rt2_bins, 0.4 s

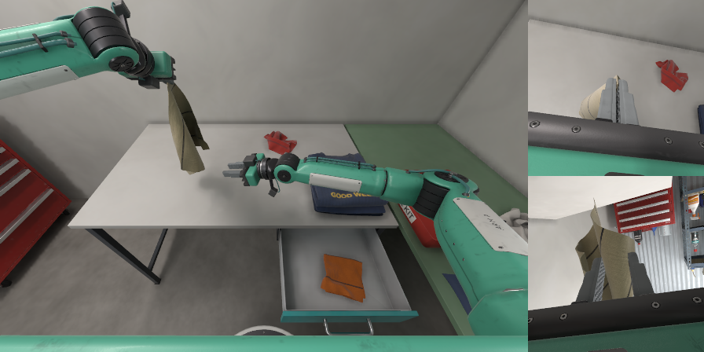R 620 120 1013, 29 91 -30, -95 30 0, 30. L 709 270 1275, 82 -1 -57, 0 -100 1, 2. Base. Head 0 45. Camera 137 1 1469, 70 0 -71, 0 -100 0

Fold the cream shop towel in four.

0 128 128 128 128 128 128 186 128 128 128 128 128 128 254 128 128 128 128 128
